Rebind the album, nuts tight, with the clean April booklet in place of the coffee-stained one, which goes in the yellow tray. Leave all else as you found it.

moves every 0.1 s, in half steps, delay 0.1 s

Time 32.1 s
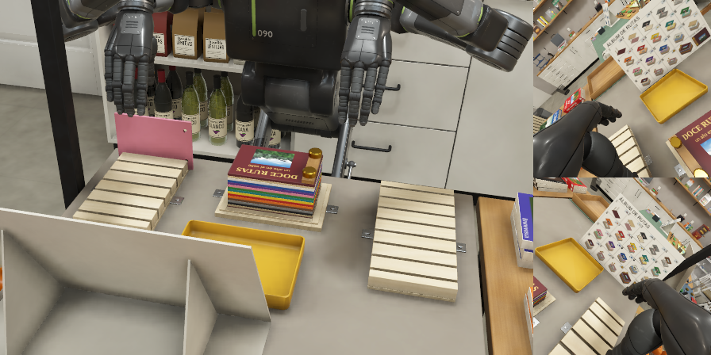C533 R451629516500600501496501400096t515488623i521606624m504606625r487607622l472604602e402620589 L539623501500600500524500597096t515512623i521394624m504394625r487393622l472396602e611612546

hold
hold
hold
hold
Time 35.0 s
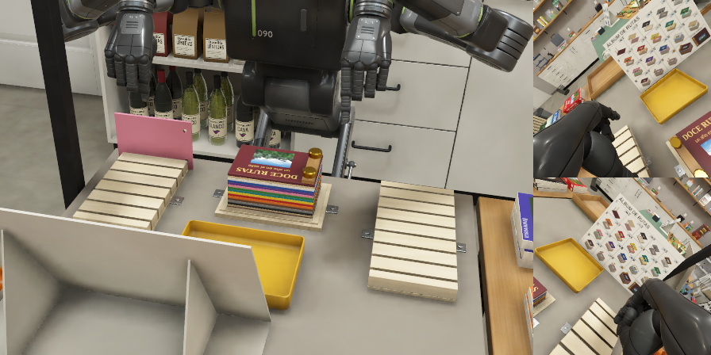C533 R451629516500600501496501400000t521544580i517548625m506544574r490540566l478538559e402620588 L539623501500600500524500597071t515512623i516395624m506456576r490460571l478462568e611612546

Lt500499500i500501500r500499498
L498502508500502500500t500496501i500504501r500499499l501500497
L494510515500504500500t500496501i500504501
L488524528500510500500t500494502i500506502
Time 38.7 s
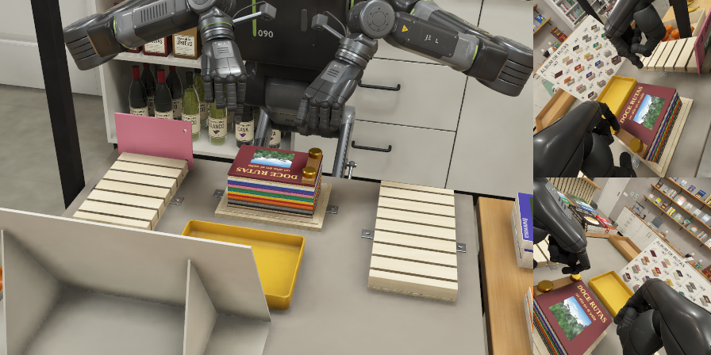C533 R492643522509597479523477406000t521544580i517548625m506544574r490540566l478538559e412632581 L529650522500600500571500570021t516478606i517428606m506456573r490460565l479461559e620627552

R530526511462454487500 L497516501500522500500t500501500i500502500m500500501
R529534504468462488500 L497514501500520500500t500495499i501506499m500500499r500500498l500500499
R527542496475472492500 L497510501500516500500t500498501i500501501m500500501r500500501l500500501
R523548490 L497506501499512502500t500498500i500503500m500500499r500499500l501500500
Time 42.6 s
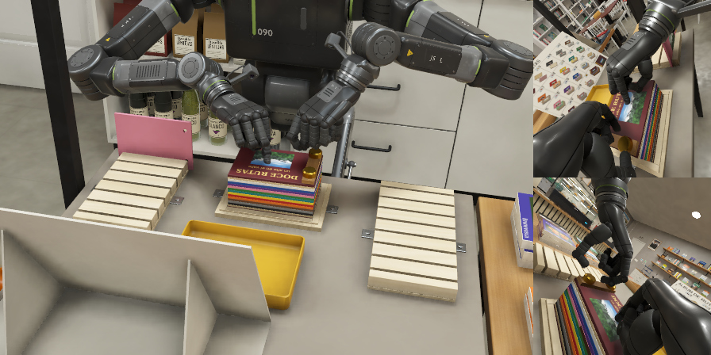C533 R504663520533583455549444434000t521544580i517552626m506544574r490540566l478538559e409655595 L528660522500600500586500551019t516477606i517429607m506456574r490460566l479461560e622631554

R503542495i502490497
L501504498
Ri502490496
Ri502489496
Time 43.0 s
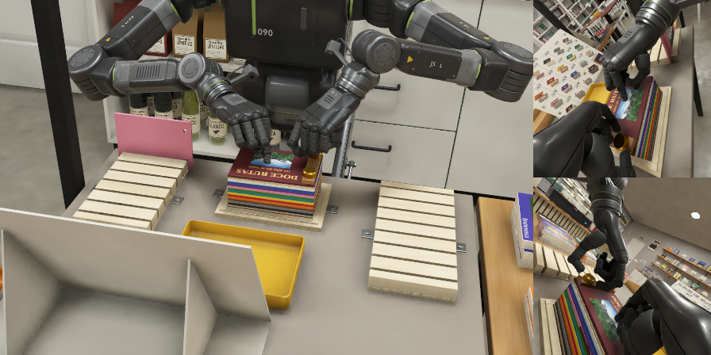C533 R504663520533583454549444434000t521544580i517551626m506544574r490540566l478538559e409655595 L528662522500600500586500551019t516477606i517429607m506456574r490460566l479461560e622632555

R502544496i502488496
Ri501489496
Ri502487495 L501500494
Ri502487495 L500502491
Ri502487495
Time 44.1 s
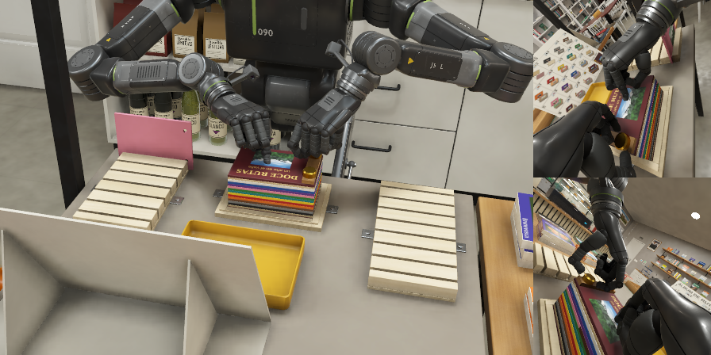C533 R504663519533583454549444434000t521544580i517549625m506544574r490540566l478538559e409655595 L528663521500600500586500551019t516477606i517429607m506456574r490460566l479461560e622632555

hold
Li500505500
Lt500503500i500505500
L499502497t500499498i501504498r500500499
Ri503486494 Lt501488495i503513493m500500497r500500497l500500498
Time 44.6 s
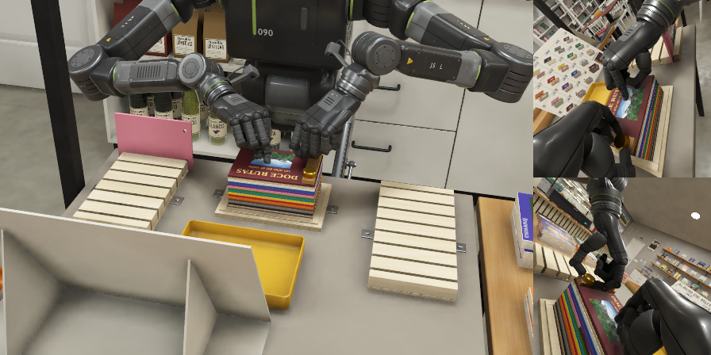C533 R504663519533583454549444434000t521544580i517550625m506544574r490540566l478538559e409655595 L528663521500600500585500552013t517473607i517435608m506456574r490460566l479461560e622632555

Lt502478490i504520487l500500497
Lt503476489i505522486m500500497r500500497
Lt502475487i504524484m500500497r500500497l501500497
Ri503485494 Lt503475487i505525484m500500497r500500497
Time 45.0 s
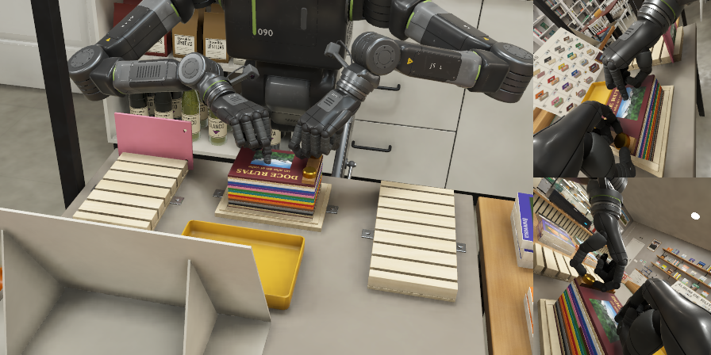C533 R504662520533582454549443434000t521544580i517551625m506544574r490540566l478538559e409655595 L528663521500600500585500552011t518472606i519436607m506456571r490460564l479461557e622632555

Lt503477488i505524485m500500497r500500497l501499498
Lt503476487m500500497r500500497l500500498
Ri501483492 Lt504475486i506525483m500500497l500500498
Ri501482492 Lm500500497r500499497l500500498
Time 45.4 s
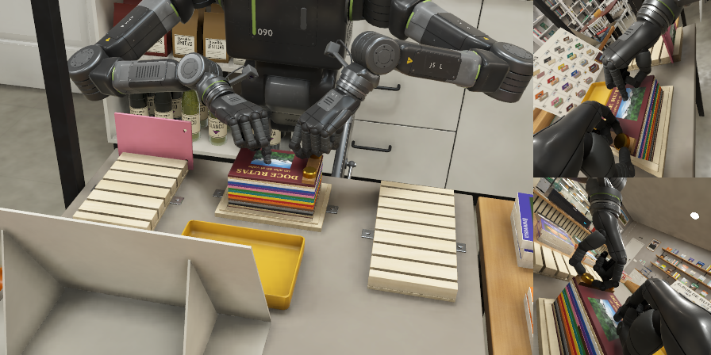C533 R503662519533582454549443434000t521544580i519552626m506544574r490540566l478538559e409655595 L528663521500600500585500552011t517472606i518436608m506456567r490460560l479460554e622632555

Lm500500497l500499498
Ri503481492 L499502497500488500500
Ri504480491 L498502499500466500500m500499498r499499499l500499499
Ri504481492 L498502499500448500500
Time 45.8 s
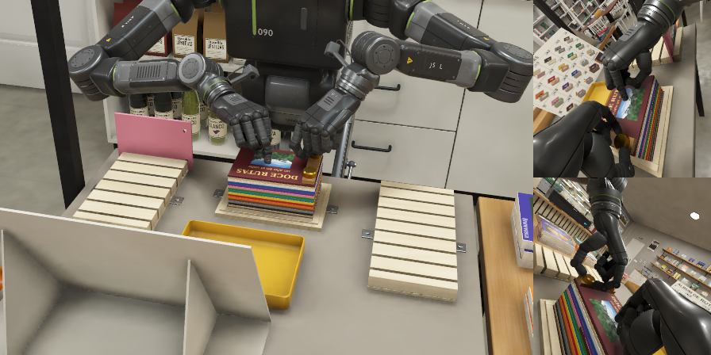C533 R504662520533582454549443434000t521544580i517551625m506544574r490540566l478538559e409656595 L528663522500600500585500552010t517471607i517435608m506456564r490459557l479460552e622632555

Ri504481491 L498502499500440500500
Ri504480491 L498502499500438500500r500498499l500499499
L498502499500438500500e468500475
L497502501500438500500
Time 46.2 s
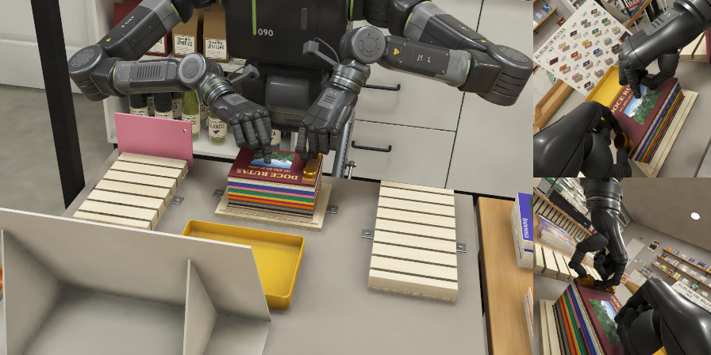C533 R504662519533582454549443434000t521544580i517549625m506544574r490540566l478538559e409655595 L528663522500600500559500581010t513471606i518436608m506455562r490458556l478459551e619633552

L498502499500438500500
Ri504479490 L499502497500438500500
Ri505479490 L499502497501438498500e446500470
L499502497503438499500e446482470
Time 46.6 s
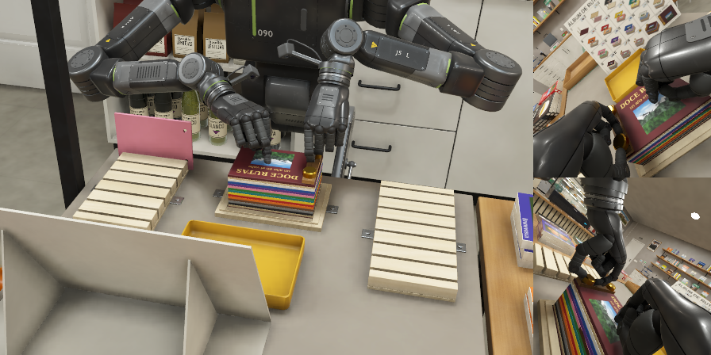C533 R504662519533582454549443434000t521544580i517550625m506544574r490540566l478538559e409656595 L528663522499600499522501598010t511470606i518436608m506455562r490457556l478458550e611634547

L498502499503438499500e447464468
Ri505479490 L498502499501438498500e446458470
Ri505479489 L496502498501438498500t509476486e447454473
L496502498500438500500e449438476
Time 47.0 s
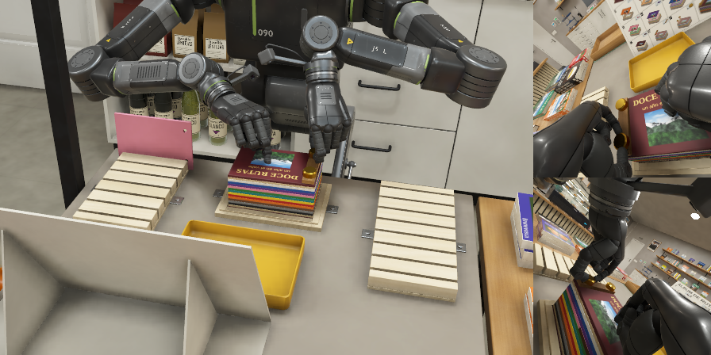C533 R504662519533582454549443434000t521544580i517549625m506544574r490540566l478538559e409656595 L528663522499600500485500599010t514470606i517436608m506455562r490457556l478458550e601628541

Ri505478489 L496504498500440500500e449424481
L497502496501438498500e449420485
L496502495501438498500e449428490
L496502495500450500500e458450494
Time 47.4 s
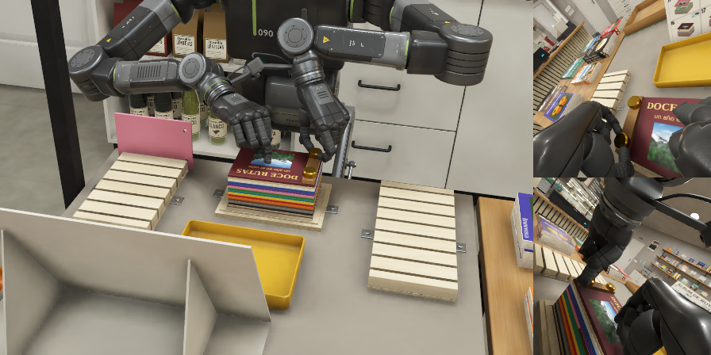C533 R504662519533582454549443434000t521544580i517549625m506544574r490540566l478538559e409656595 L528663522500600500442500582010t517471606i517436608m506455562r490457556l478458550e592615538

L496502495500474500500
Ri505477488
hold
Ri505476488
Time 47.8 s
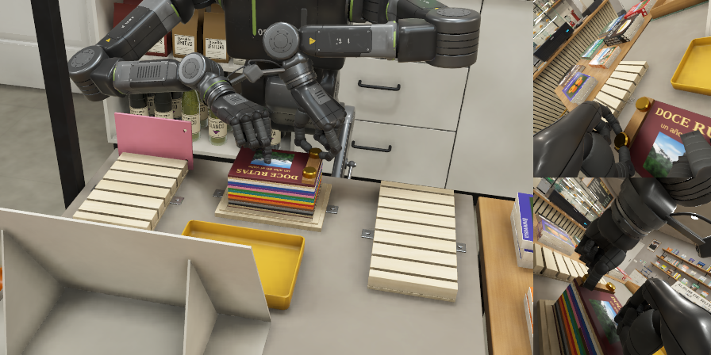C533 R504662519533582454549443434000t521544580i517549625m506544574r490540566l478538559e409656595 L528663522500600499426500567010t517471606i517436608m506455562r490457556l478458550e587608537

Lt504481491i504520488
L497500496500502500500t501493497i501508497e497490501
Ri506476488 L499500497500506500500t500501500i499500500e501484503
L499500497i499499500e504488502
L501498498501510498500t500503500i500498499e505486503
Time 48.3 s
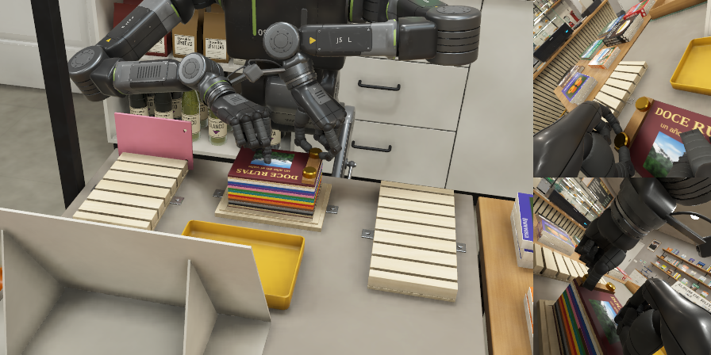C533 R504662519533582454549443434000t521544580i517549625m506544574r490540566l478538559e409656595 L528663522500600499426500568010t517471606i518436609m506455562r490457556l478458550e587607537

L501500498500544500500t500503500i500498499e529468513
L502500496502584501500t500506501i500495499m500500502r500501501l500501501
L502498496502608501500t500504500m500501506r500501502l501503503e593478534
Ri506476488 L502500496500614500500t500502500m500501508r500502506l500501504
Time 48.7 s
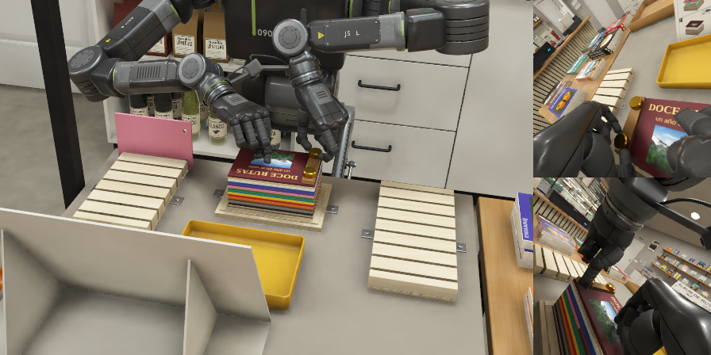C533 R504662519534582454549443434000t521544580i517548625m506544574r490540566l478538559e410655595 L528662522500600500449500586017t517475607i517432608m506455563r490457556l478458551e593602540

L499500497500616500500i499500500m500501507r500501504l500501503
Ri505477488 L499500497500616500500t500499500i500501500m500500505r500501507l501500505e603518553
Ri505477488 L499500497499610502500m500500504r500501505
L499498497499606502500r500501503l501500504
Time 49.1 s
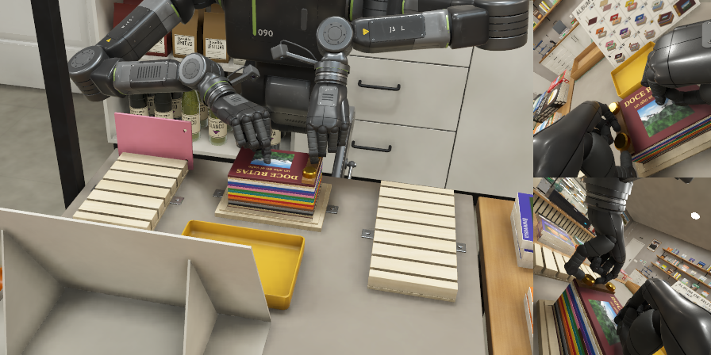C533 R504662519533582454549443434000t521544580i517547624m506544574r490540566l478538559e409655594 L528663522501600501515499599019t517477607i517429608m506457571r490459561l478460555e613603548

Ri505478488 L500500496499598502500r500500502l500500502
L498500495501588503500r500500501
Ri505479489 L498500495501580503500
L498498495501554503500e507506504
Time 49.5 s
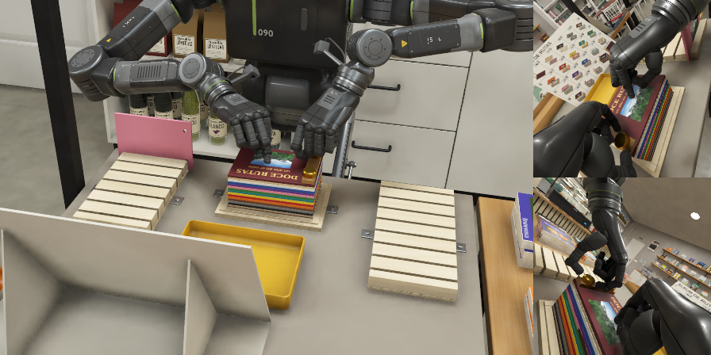C533 R504662519533582454549443434000t521544580i517548625m506544574r490540566l478538559e409655595 L528663522501600500580499560018t517476607i517430608m506457574r490460566l479461559e623607555

hold
hold
Ri505478488
L498502499500500500500
